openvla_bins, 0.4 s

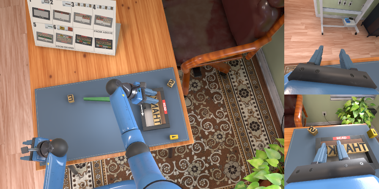R 57 14 1486, 80 20 57, 14 85 -50, 34. L -503 244 1350, -79 16 59, 4 -95 31, 54. Base. Camera 2211, 0 -32 -95

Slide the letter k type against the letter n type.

128 129 128 128 128 128 92 128 128 128 128 128 128 147 128 128 128
